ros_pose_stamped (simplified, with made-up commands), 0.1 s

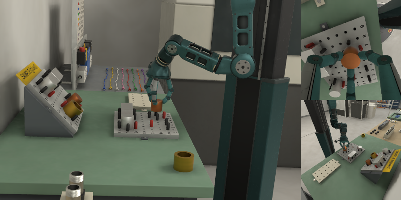R 204 -238 90, 0 0 -100, -5 100 0, 39, tips 0 -28 151, 24 14 151, -24 14 151. Base. Camera 1347 939 499, -66 -71 -24, -74 67 6
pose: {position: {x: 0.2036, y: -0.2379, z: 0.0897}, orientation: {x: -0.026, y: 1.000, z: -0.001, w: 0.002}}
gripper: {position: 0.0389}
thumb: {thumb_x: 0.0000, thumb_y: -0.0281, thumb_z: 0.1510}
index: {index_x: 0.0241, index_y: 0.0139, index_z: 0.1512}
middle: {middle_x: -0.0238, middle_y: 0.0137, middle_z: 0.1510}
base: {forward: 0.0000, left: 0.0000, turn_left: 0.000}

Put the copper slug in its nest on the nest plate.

pose: {position: {x: 0.2034, y: -0.2373, z: 0.0866}, orientation: {x: -0.026, y: 1.000, z: -0.002, w: 0.003}}
gripper: {position: 0.0242}
thumb: {thumb_x: 0.0000, thumb_y: 0.0034, thumb_z: 0.1338}
index: {index_x: -0.0129, index_y: -0.0091, index_z: 0.1242}
middle: {middle_x: 0.0122, middle_y: -0.0093, middle_z: 0.1245}
